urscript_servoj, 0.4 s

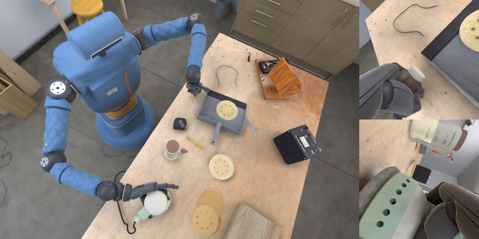R joints 88 47 -59 77 104 -29 -103, 799 -267 98, 95 2 -31, 1 99 10, 70, tips 16 -19 120, 26 76 128, 6 60 124, -21 133 108. L joints 137 41 -115 104 108 -98 159, 531 242 31, 7 -34 -94, 21 -91 34, 0, tips 29 -69 93, 26 -69 122, 6 -30 76, -12 -32 87. Torso joints 203. Camera 795 -246 919, -22 34 -91, 73 68 7
servoj([1.5285, 0.8209, -1.0372, 1.3356, 1.8111, -0.5147, -1.7962]) # right
rq_move(68) # right
set_thumb([0.016, -0.019, 0.120]) # right
set_index([0.026, 0.076, 0.128]) # right
set_middle([0.006, 0.060, 0.124]) # right
set_ring([-0.021, 0.133, 0.108]) # right
servoj([2.3904, 0.7102, -2.0129, 1.8206, 1.8849, -1.7134, 2.7798]) # left
rq_move(255) # left
set_thumb([0.029, -0.069, 0.093]) # left
set_index([0.026, -0.069, 0.122]) # left
set_middle([0.006, -0.030, 0.076]) # left
set_ring([-0.012, -0.032, 0.087]) # left
set_torso([0.203])

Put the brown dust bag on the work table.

servoj([1.5403, 0.8245, -1.0534, 1.3441, 1.7814, -0.5206, -1.7872]) # right
rq_move(108) # right
set_thumb([0.013, -0.012, 0.122]) # right
set_index([0.025, 0.069, 0.128]) # right
set_middle([0.006, 0.050, 0.119]) # right
set_ring([-0.020, 0.133, 0.108]) # right
servoj([2.3866, 0.6859, -2.0222, 1.8095, 1.8777, -1.7317, 2.7854]) # left
set_thumb([0.029, -0.069, 0.094]) # left
set_index([0.026, -0.068, 0.122]) # left
set_middle([0.006, -0.030, 0.075]) # left
set_ring([-0.012, -0.031, 0.087]) # left
